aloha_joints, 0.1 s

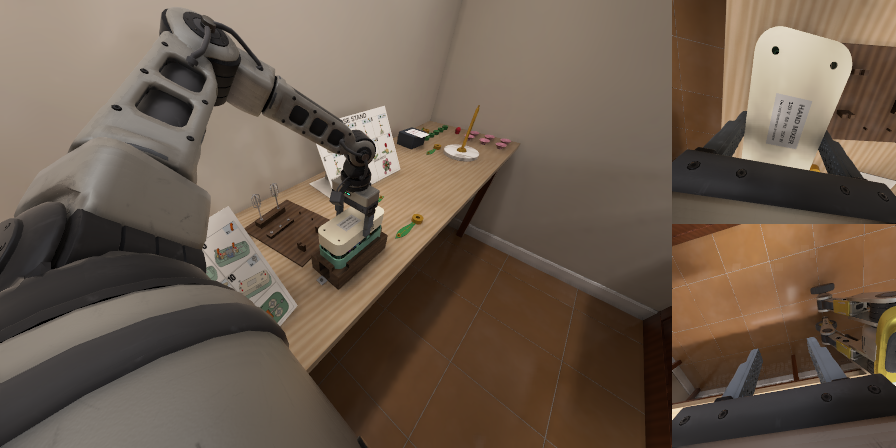R joints 103 56 -76 125 -70 106 -17, 328 -201 345, 0 0 -100, -100 0 0, 60. L joints -59 130 30 95 -70 56 29, 451 348 146, 0 0 -100, -1 100 0, 85. Torso joints 471. Base. Head 45 42. Camera 99 59 550, 52 53 -67, 71 -71 0
[-1.030, 2.265, 0.531, 1.657, -1.225, 0.969, 0.503, 0.78, 1.794, 0.975, -1.327, 2.175, -1.214, 1.844, -0.304, 0.55, 0.471, 0.000, 0.000, 0.000, 0.786, 0.735]

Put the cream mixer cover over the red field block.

[-1.056, 2.273, 0.527, 1.649, -1.230, 0.944, 0.505, 0.68, 1.794, 0.976, -1.327, 2.175, -1.213, 1.844, -0.304, 0.55, 0.471, 0.000, 0.000, 0.000, 0.784, 0.735]
